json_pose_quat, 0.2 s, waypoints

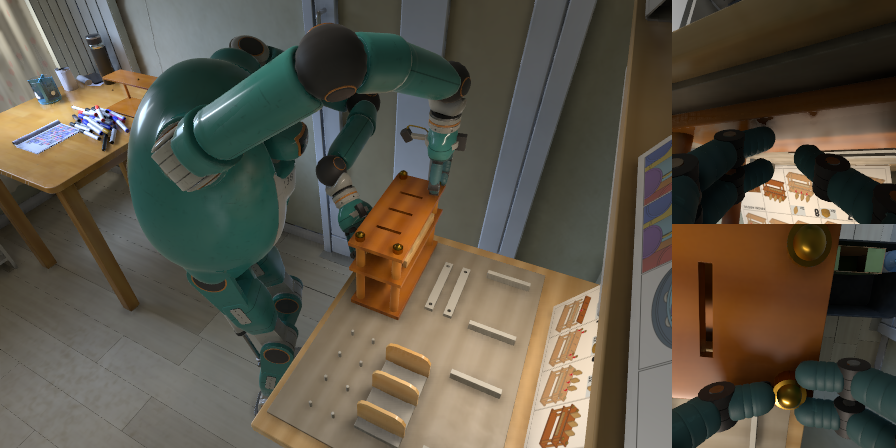R 479 -110 189, 1 1 -100, 29 96 1, 10, tips 0 -14 128, 12 15 131, -12 13 130. L 359 -185 43, 47 -64 -61, 80 59 0, 12, tips 0 15 145, 12 -14 147, -12 -14 147. Base. Camera 323 -867 753, -6 75 -66, 100 4 -5
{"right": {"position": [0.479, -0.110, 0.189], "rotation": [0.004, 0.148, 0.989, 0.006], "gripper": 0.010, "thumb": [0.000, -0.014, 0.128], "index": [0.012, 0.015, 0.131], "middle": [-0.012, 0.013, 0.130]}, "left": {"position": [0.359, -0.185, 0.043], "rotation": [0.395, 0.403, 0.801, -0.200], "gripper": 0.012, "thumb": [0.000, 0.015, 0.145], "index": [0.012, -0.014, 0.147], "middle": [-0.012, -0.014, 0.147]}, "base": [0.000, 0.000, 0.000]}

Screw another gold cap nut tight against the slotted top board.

{"right": {"rotation": [0.004, 0.104, 0.995, 0.006], "gripper": 0.011, "thumb": [0.000, -0.015, 0.129], "index": [0.012, 0.016, 0.131], "middle": [-0.012, 0.014, 0.130]}, "left": {"position": [0.359, -0.185, 0.039], "rotation": [0.389, 0.408, 0.802, -0.198], "gripper": 0.015, "index": [0.012, -0.016, 0.148]}}
